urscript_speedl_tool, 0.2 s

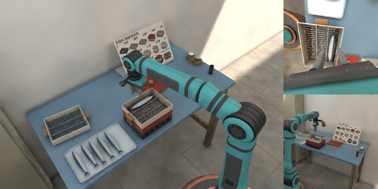R -60 916 901, 1 100 0, -84 0 54, 38. Base. Camera 1933, -2 72 70, 100 3 0

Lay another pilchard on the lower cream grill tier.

speedl(in_tool([0.160, 0.041, 0.041, -0.02, 0.02, -0.70]), a=5)
rq_move(167)
set_base([0.000, 0.000, 0.00])
